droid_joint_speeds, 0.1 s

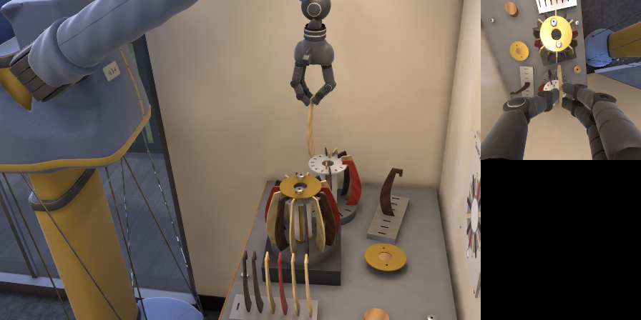R joints 119 18 -112 102 -70 27 12, 721 20 485, -6 3 -100, -95 31 7, 0, tips 0 -12 176, 15 9 177, -15 9 178. Torso joints 890. Base. Camera 780 -1311 1071, -19 84 -51, 98 16 -10

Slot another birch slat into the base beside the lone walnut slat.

[-0.36, -0.10, -0.17, -0.06, 0.22, -0.36, 0.04, 1.00, 0.000, 0.000, 0.000, 0.000, 0.000, 0.000, 0.000, 0.000, 0.000, 0.020, 0.000, 0.000, 0.00]
